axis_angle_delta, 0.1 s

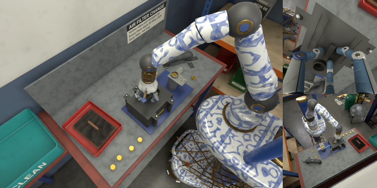R 451 213 966, -2 -1 -100, 100 0 -2, 39, tips 0 -28 147, 24 14 147, -23 14 147. Base. Camera 161 575 1725, 36 -39 -85, -73 -69 1

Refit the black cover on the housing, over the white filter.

position: -0.1 0.2 1.9; rotation: 0.01 -0.03 1.00 0.5; gripper: 3.9; thumb: 0.0 0.1 0.0; index: 0.0 -0.1 0.0; middle: -0.1 0.0 0.0
base: 0.0 0.0 0.0
